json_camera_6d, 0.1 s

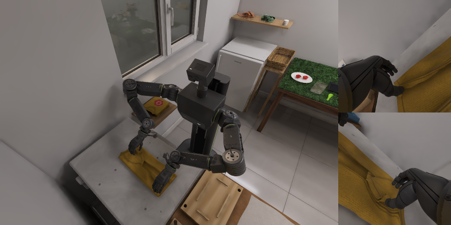R -211 255 1074, -15 81 57, -65 35 -67, 38, tips 12 14 105, 18 65 105, 3 65 105, -11 65 102, -23 66 91. L -63 414 923, -22 85 48, 63 -25 73, 38, tips 12 -14 105, 18 -64 105, 3 -65 105, -11 -65 102, -23 -67 92. Base. Camera 1843, -3 -69 -72
{"right": {"position": [-0.211, 0.255, 1.074], "rotation": [0.743, 0.470, -0.476, -0.652, 0.351, -0.672], "gripper": 0.038, "thumb": [0.012, 0.014, 0.105], "index": [0.018, 0.065, 0.105], "middle": [0.003, 0.065, 0.105], "ring": [-0.011, 0.065, 0.102], "little": [-0.023, 0.066, 0.091]}, "left": {"position": [-0.063, 0.414, 0.923], "rotation": [-0.743, -0.467, 0.480, 0.631, -0.249, 0.735], "gripper": 0.038, "thumb": [0.012, -0.014, 0.105], "index": [0.018, -0.064, 0.105], "middle": [0.003, -0.065, 0.105], "ring": [-0.011, -0.065, 0.102], "little": [-0.023, -0.067, 0.092]}, "base": [0.000, 0.000, 0.000]}

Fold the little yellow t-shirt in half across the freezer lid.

{"right": {"position": [-0.212, 0.244, 1.060], "rotation": [0.744, 0.468, -0.477, -0.660, 0.402, -0.634], "gripper": 0.038, "thumb": [0.012, 0.014, 0.105], "index": [0.018, 0.065, 0.106], "middle": [0.003, 0.065, 0.105], "ring": [-0.011, 0.065, 0.102], "little": [-0.024, 0.067, 0.092]}, "left": {"position": [-0.064, 0.403, 0.909], "rotation": [-0.746, -0.466, 0.476, 0.640, -0.305, 0.705], "gripper": 0.038, "thumb": [0.012, -0.014, 0.105], "index": [0.018, -0.064, 0.106], "middle": [0.003, -0.065, 0.106], "ring": [-0.010, -0.064, 0.102], "little": [-0.023, -0.067, 0.092]}, "base": [0.000, 0.000, 0.000]}
